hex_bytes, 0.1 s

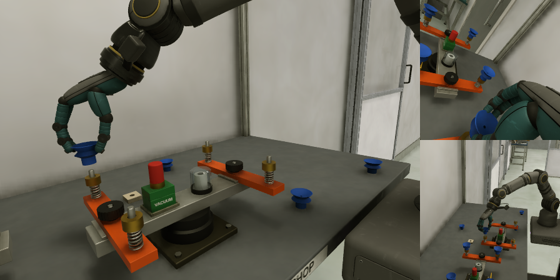R -191 82 349, -8 99 -13, -100 -7 5, 31, tips 12 18 104, 17 62 105, 3 63 105. Base. Camera 247, -1 23 97, 100 6 0

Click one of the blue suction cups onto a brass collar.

8007FA8137F47FF7FECBC800800800800800800800800800800800800
